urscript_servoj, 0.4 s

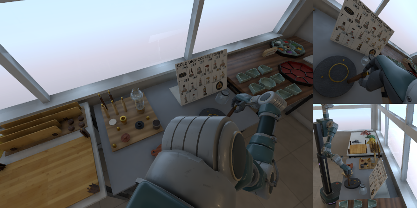R joints -37 16 97 79 59 -68 -41, -88 -678 165, 2 -1 -100, 58 -82 2, 13, tips 16 28 124, 15 67 125, 6 45 69, -10 42 62, -21 41 56. Torso joints 811. Base. Head -61 53. Camera 83 -71 804, 29 -53 -80, -88 -48 0
servoj([-0.6411, 0.2760, 1.6926, 1.3708, 1.0385, -1.1815, -0.7220])
rq_move(222)
set_thumb([0.016, 0.028, 0.124])
set_index([0.015, 0.067, 0.125])
set_middle([0.006, 0.045, 0.069])
set_ring([-0.010, 0.042, 0.062])
set_little([-0.021, 0.041, 0.056])
set_torso([0.811])
set_base([0.000, 0.000, 0.0000])
set_head([-1.0703, 0.9212])

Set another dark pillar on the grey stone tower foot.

rq_move(211)
set_thumb([0.015, 0.023, 0.124])
set_index([0.015, 0.071, 0.125])
set_middle([0.006, 0.045, 0.071])
set_ring([-0.010, 0.040, 0.066])
set_little([-0.022, 0.041, 0.058])
set_head([-1.0686, 0.9211])
